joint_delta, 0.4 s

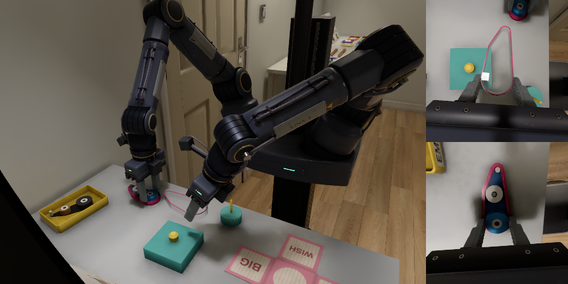R joints 4 39 -2 100 -28 43 -73, 478 -252 25, 0 0 -100, -100 2 0, 42. L joints -2 55 28 79 -23 50 -58, 534 -46 93, -1 -44 -90, -100 3 0, 56. Torso joints 484. Base. Camera 983 273 544, -76 -46 -46, -51 86 -3

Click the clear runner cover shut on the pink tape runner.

R500500500499501502499518 L499500500500500499501489 B500500500
